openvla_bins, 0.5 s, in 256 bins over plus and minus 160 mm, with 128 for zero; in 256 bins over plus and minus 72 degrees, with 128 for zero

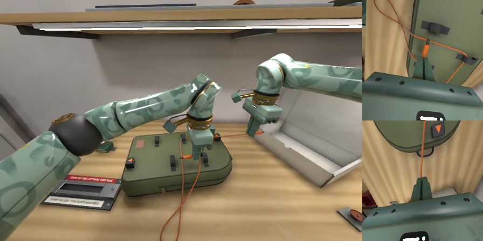R 258 43 446, 0 84 54, -14 -53 84, 2. L 48 113 397, 0 85 52, -14 -52 84, 2. Base. Head 0 32. Camera 1254, 0 -85 -53

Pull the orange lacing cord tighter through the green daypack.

127 131 123 128 128 128 0 127 126 133 128 128 128 0 128 128 128 128 128
